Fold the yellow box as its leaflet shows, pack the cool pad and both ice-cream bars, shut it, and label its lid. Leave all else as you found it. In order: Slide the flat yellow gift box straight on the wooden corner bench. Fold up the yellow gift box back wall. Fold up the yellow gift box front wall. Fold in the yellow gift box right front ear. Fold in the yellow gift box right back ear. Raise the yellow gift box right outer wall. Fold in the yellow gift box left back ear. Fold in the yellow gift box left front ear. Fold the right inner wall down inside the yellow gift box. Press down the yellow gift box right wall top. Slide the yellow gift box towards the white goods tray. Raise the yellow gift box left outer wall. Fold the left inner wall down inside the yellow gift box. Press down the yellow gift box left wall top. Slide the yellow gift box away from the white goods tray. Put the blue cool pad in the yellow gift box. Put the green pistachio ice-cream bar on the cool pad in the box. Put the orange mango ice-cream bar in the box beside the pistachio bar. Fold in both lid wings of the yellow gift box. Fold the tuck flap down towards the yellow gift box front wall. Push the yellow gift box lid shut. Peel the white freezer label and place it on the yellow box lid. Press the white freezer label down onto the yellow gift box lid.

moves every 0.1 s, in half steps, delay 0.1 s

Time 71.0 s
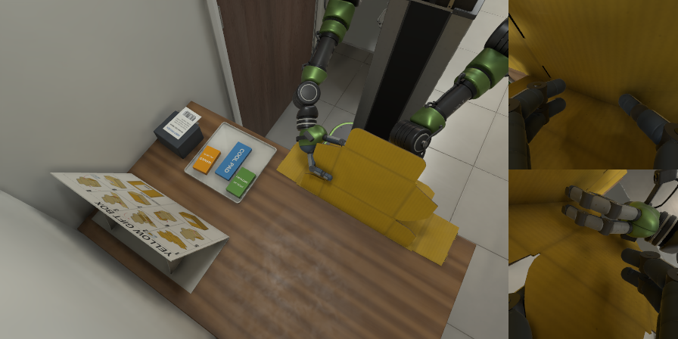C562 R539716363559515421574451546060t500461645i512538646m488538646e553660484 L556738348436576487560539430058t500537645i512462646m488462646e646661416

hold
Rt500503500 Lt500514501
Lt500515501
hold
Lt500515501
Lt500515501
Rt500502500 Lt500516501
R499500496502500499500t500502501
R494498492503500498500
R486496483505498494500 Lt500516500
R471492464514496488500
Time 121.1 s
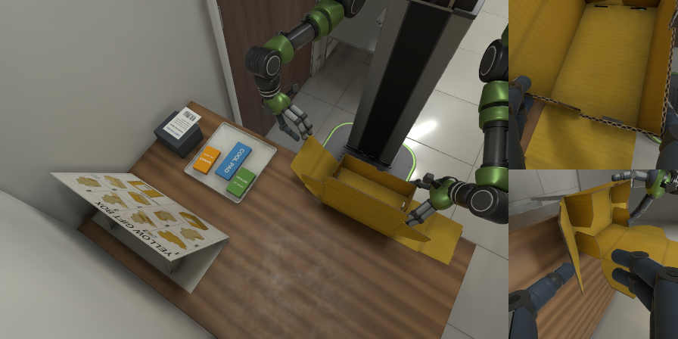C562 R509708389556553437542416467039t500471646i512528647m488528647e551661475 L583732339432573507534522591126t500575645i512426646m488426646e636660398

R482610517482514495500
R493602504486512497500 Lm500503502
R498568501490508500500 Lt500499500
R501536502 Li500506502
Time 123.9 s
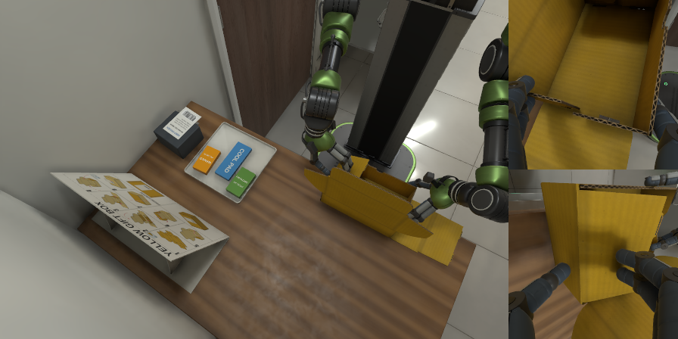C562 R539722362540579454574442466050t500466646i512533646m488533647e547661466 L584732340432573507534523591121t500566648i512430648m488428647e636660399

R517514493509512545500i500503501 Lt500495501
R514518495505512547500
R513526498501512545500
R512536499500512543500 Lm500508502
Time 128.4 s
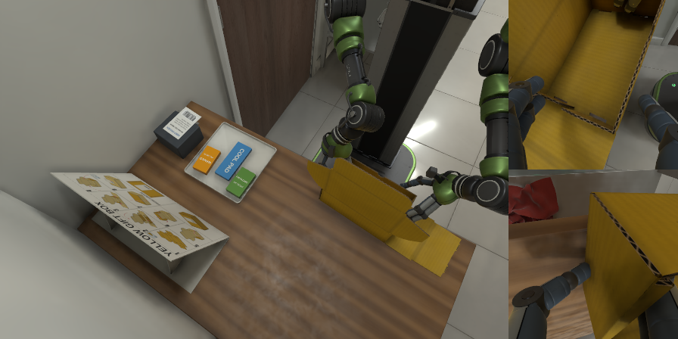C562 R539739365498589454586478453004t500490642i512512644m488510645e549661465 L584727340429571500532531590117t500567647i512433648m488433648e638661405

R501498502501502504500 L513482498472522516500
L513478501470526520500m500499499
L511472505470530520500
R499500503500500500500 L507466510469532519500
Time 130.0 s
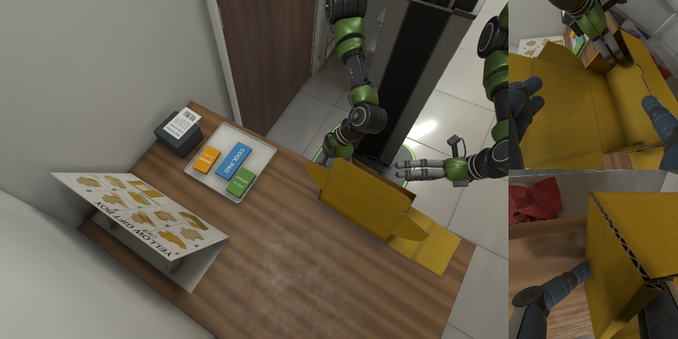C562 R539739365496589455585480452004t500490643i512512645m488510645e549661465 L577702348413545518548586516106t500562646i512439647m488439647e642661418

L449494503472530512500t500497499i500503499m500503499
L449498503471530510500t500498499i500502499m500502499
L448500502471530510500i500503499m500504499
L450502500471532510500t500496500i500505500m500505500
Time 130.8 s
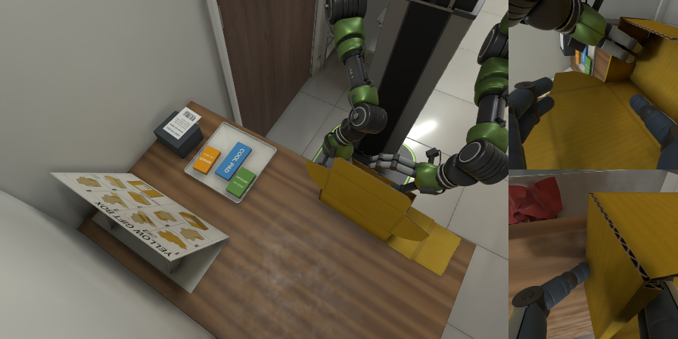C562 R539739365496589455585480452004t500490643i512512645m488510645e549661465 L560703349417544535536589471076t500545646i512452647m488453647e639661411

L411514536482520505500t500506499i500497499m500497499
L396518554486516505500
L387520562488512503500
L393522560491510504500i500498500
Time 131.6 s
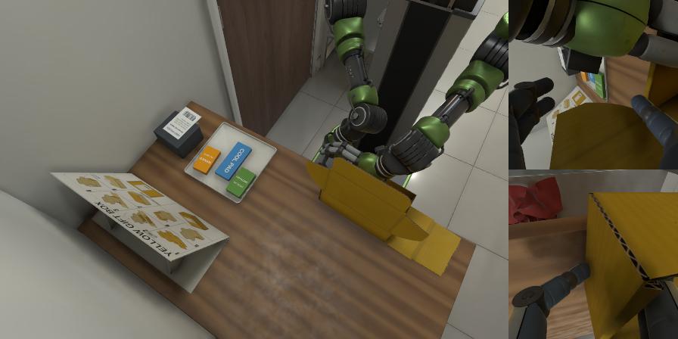C562 R539739365496589455585480452004t500490643i512512645m488510645e549661465 L532710362421546541526586456084t500551645i512449647m488450646e634661406

Rt500514494i500489495m500487494 L501524502
Rt500506498i500495498m500495498 L503520501
Rt500499500i500501500m500501500 L504518499t500503500
Rt500499499i500502500m500502500 L503516501
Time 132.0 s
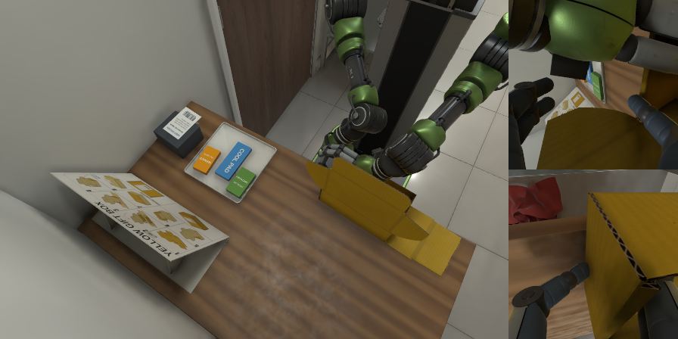C562 R539739365496589455585480452006t500488644i512512645m488510645e549661465 L532713362421546541526585455079t500545645i512449647m488450646e633661406

Rt500499499i500502500m500502500 Lt500508500
Lt500511500
Lt500514500
Lt500516500
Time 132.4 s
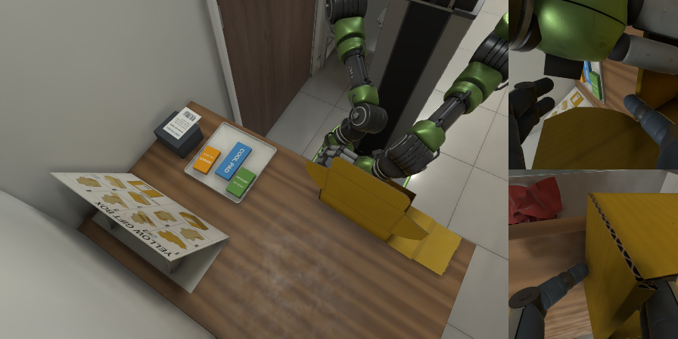C562 R539739365496589454585480452010t500486643i512514645m488512645e549661465 L532714362421546541526585455076t500543645i512449647m488450646e633661405

Ri500499500 L501508504t500518500
Lt500519499
Lt500521499
Lt500522498
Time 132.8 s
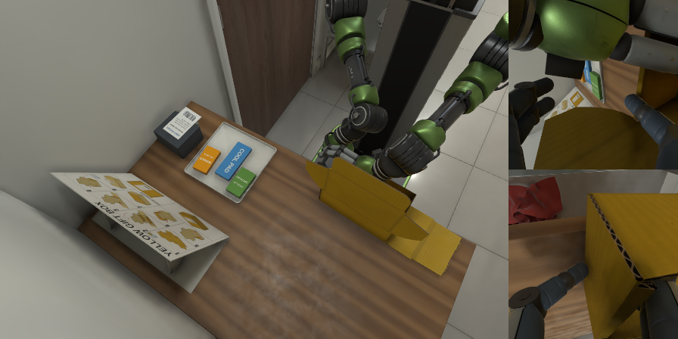C562 R539739365496589454586480452009t500486643i512514645m488512645e549661465 L532713362421546540526585455077t500544646i512449647m488450646e633661405

Lt500523497
R499498503t500501500 Lt500524497
R498498504 Lt500523496
Lt500524496
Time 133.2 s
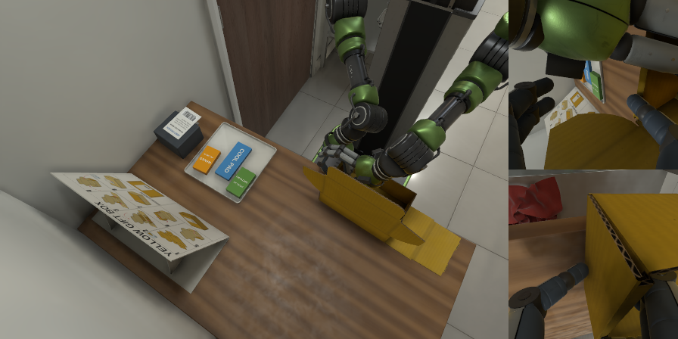C562 R539739366496589454586480452009t500487643i512514645m488512645e549661465 L532713362421546540526585455080t500547646i512449647m488450646e633661405

Lt500525496
Lt500526495
Lt500526495
Lt500527495
Rt500499503i500503502m500499502 Lt500527495
Rm500503502 Lt500528494
Rt500501502i500503501m500503501
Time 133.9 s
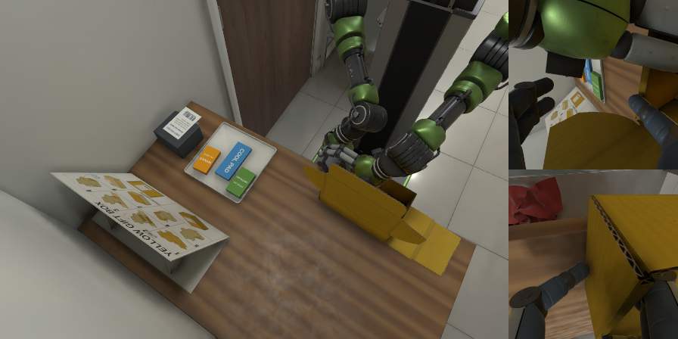C562 R539739366496589454586480452012t500486646i512516647m488514647e549661465 L532713362421546540526585455082t500549646i512449647m488450646e633661405

Rt500504500 Lt500529494
Rt500506500 Lt500529494
Rt500505500
Rt500509496i500492498m500493498 Lt500530493
Rt500520488i500483493m500483493
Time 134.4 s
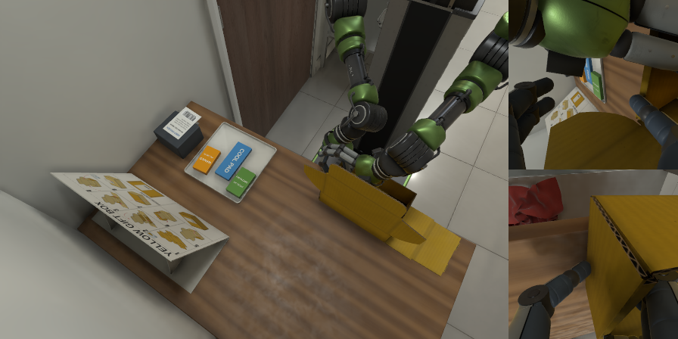C562 R538739366496589454585480452008t500491646i512517646m488515646e549661465 L532713362421546540526585455083t500549646i512449647m488450646e633661405

Rt500529480i500475488m500475488 Lt500530493
Ri500477489 Lt500530493
Ri500477489m500477489 L503514501t500531493
L504504499
L506492498
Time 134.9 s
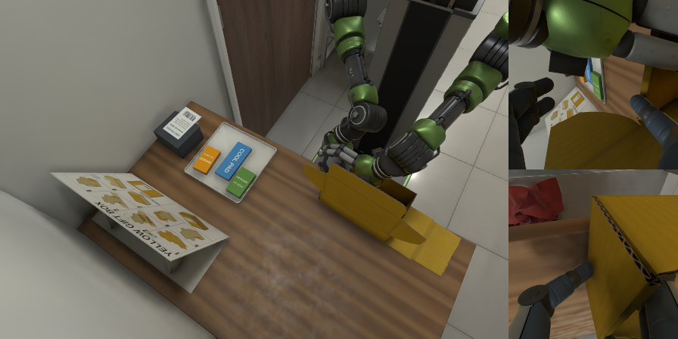C562 R538739366496589455585480452003t500493644i512514645m488513646e549661465 L532712362421546540526585455084t500550646i512449647m488450646e633661406

L508480497t500530492
L516472492502498499500
L530468487499496496500t500522493
L546466479498492494500t500491502i500503500m500502500
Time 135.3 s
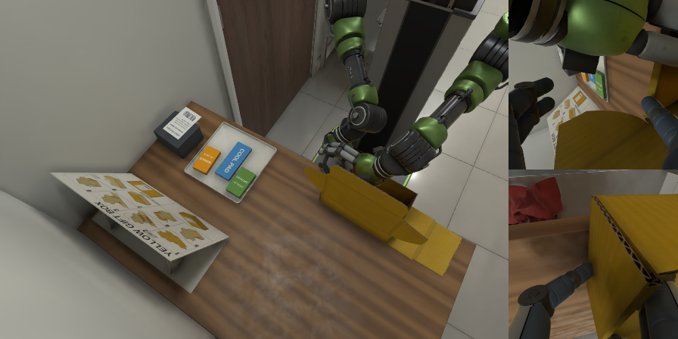C562 R538739365496589455585480452003t500493644i512514645m488513646e549661465 L533709361421546541527586456109t500575640i512449647m488450646e634661406

L567472471498486489500t500477506
R497498507 L584480460499480484500t500476505
R487498513 L591486453499476481500t500489502m500502500
R473500521t500526483i500476489m500476488 L593490451501474480500t500489502i500510500m500511500
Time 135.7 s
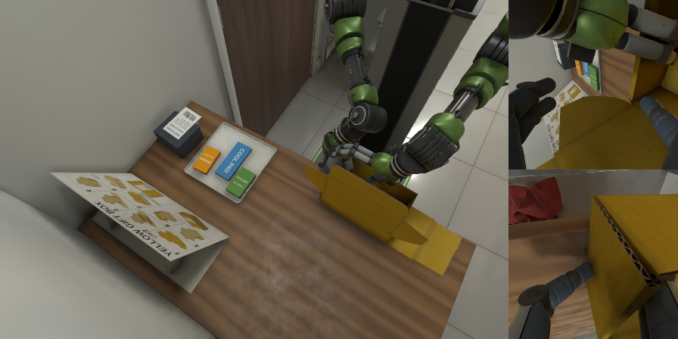C562 R538739366496589454586480452003t500493644i512514645m488513646e549661466 L544705355421551533536583458087t500556645i512452647m488451646e638661410

R456500532501500497500 L589494454503470483500t500494500i500502500m500503500
R443500541 L586498463506466484500t500495500
R437498545 L583500473509462484500t500497499
R432500549 L583502480512458485500t500498500
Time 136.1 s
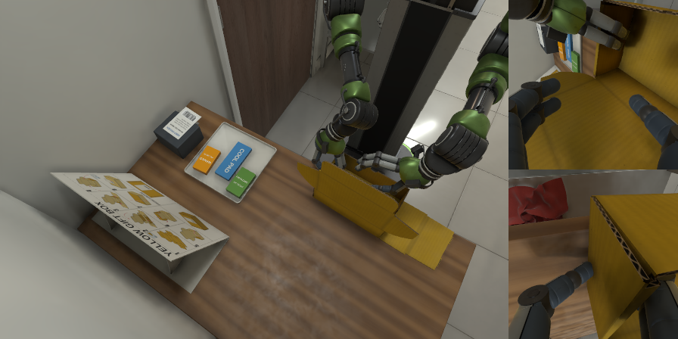C562 R531739371497589455585479452003t500493644i512514645m488513646e548661472 L558704347422558521551580467076t500548645i512455647m488456646e642661414

R432498549 L584504482513456487500
R433500551500498500500 L580510489514456488500t500498500i500501500m500501500
R432498549 L568522507512458492500t500492500i500506500m500506500
R433500548 L551540536509458499500t500496500i500505500m500504500
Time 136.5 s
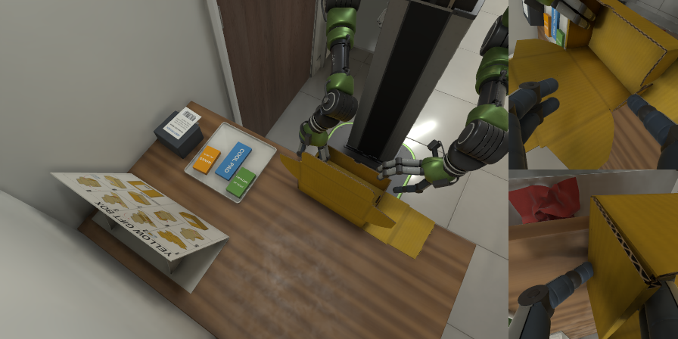C562 R520739379498589455586478453003t500493644i512514645m488513646e549661478 L572705344423563506562577487074t500546645i512455647m488455646e644661421

R433500548499500503500 L532560568506460505500t500490500i500508500m500508500
R439500546 L516570588505462511500t500501500i500501500m500501500
R449498539t500525484m500475487 L509568591505466511500t500502500m500499500
R464500529499500503500 L506554573504474509500
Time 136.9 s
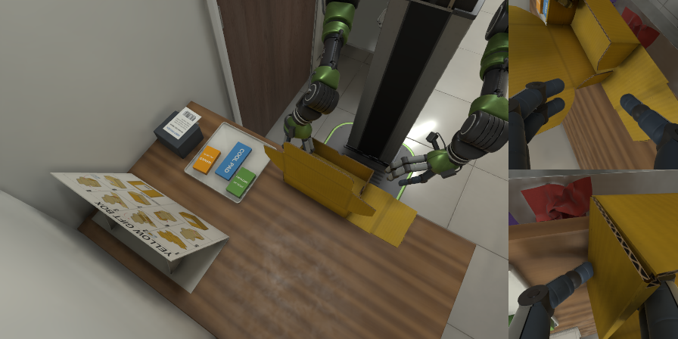C562 R509739386498589455586479453003t500493644i512514645m488513646e551661482 L577715354421561491561579505062t500540645i512461647m488461646e653657435

R478498515 L504534545502484506500
hold
hold
hold
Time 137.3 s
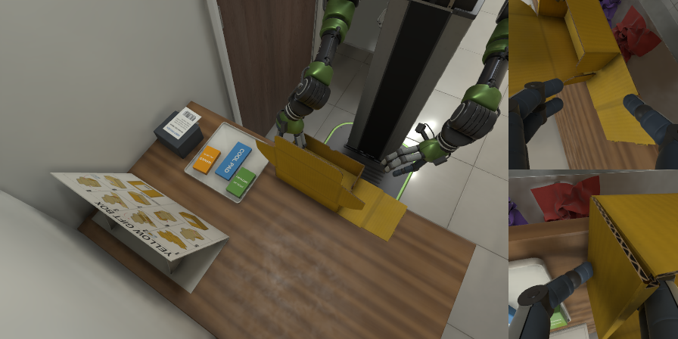C562 R505739389497589454586479454003t500493644i512514645m488513645e552661483 L577720361420558484557581511066t500542645i512460647m488459646e658655439

R501500502
hold
hold
hold
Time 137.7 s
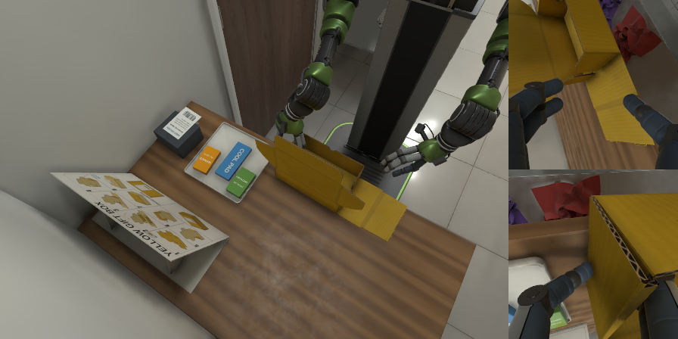C562 R505739389497589454586479454003t500493644i512514645m488512645e552661483 L577720361420558484557581511066t500542645i512460647m488459646e658655439

R502498503 L503498501
hold
hold
hold
R502500503
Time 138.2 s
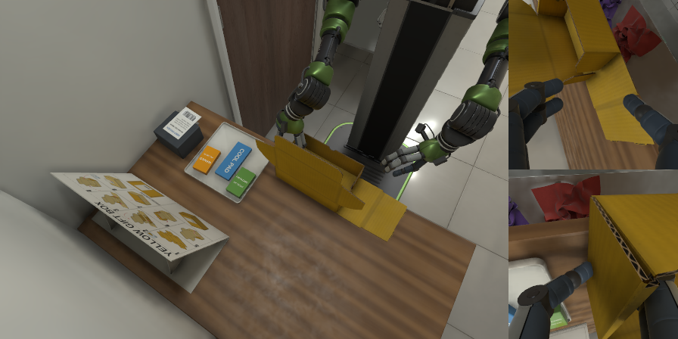C562 R505739389497589455586479453003t500493644i512514645m488512645e552661483 L578720361420558484557581511066t500542645i512460647m488459646e658655439

R503500505500498500500
R506500508500496500500
R506498508t500519489i500482492m500481491
R504498507501498502500t500507497i500493498m500493498
R504498502501502502500t500499500i500501500m500501500
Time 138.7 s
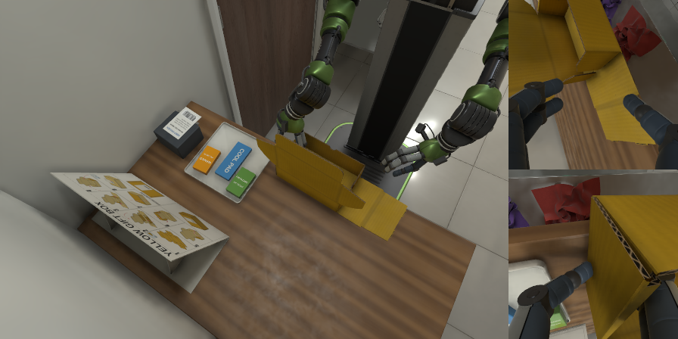C562 R506739390497589455587480455004t500492644i512514646m488512645e552660484 L578720361420558484557581511066t500542645i512460647m488459646e658655439

R503498501502504503500t500498500i500502500m500502500
R503498498503506505500t500501500i500500499m500500499
R503498498504508507500t500500499i500501500m500501500
R505496497504508507500t500497499i500504500m500504500
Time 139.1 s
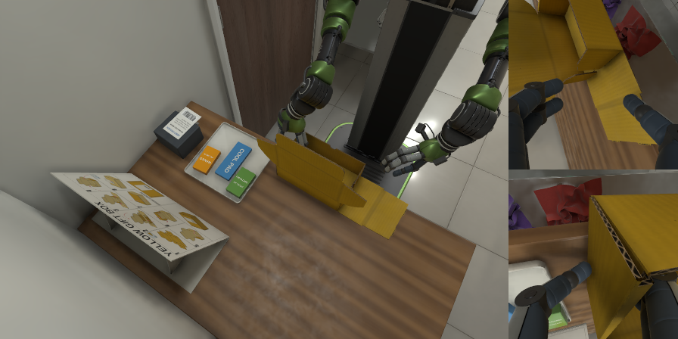C562 R506738390494590456586482453008t500490645i512516646m488514646e552660484 L578720361420558484557581511066t500542645i512460647m488459646e658655439

R504488499504508507500t500487500i500510500m500510500
R507470503506508505500t500487501i500508501m500508501
R506434505507506503500t500491502i500503501m500504501
R509402506508504497500t500495501i500501501m500502501
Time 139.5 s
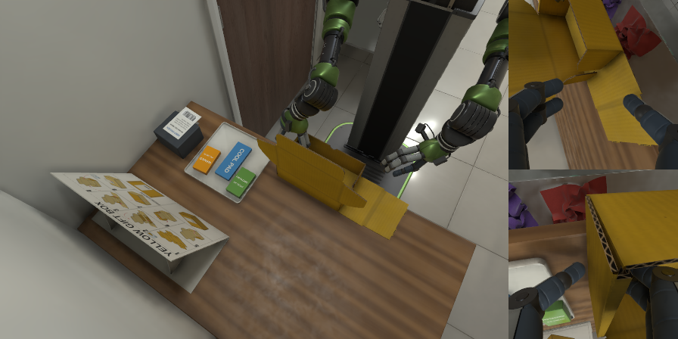C562 R507736390489591459584487448027t500478645i512524646m488522646e551661484 L578720361420558484557581511066t500542645i512460647m488459646e658655439

R514390493508500490500
R524400471506496481500t500497500i500502500m500503500 L501502504t500497500i500502500m500503500
R535430438503492472500 L500520507499498506500t500494500i500505500m500505500
R546464411500488464500m500502500 L500544510499498513500t500497500i500502500m500502500
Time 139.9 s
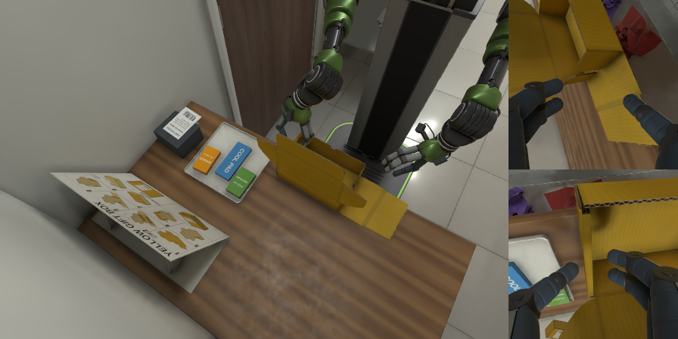C562 R510719388495593463584484447033t500475645i512524647m488524647e550661481 L578720362420558484557581511063t500541645i512460647m488460646e658655439

R545506406495488457500 L501572512497496517500t500492499i500506500m500506500
R543540418493488454500 L502588511497496517500t500501500i500499500m500499500
R537566436490490453500 L501588504i500499500m500499500
R532580451488492457500 L497578495
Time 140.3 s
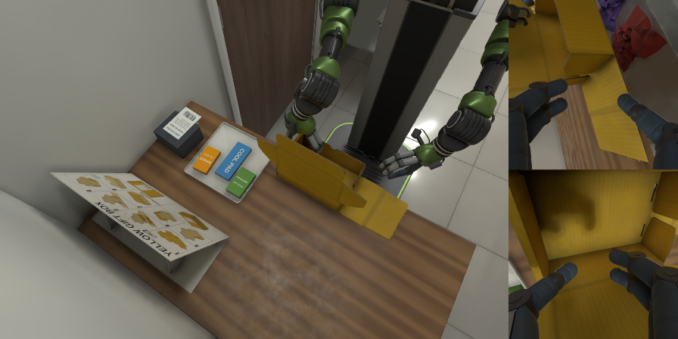C562 R518721373519590461581463454034t500474645i512525647m488525647e546661468 L577732363416551482550586511056t500536645i512464647m488464646e656655439

R522582468490494468500 L483552478498498501500
R514576481494498480500 L469528465
R507562493 L462510458
R503546498498500497500 L464500461
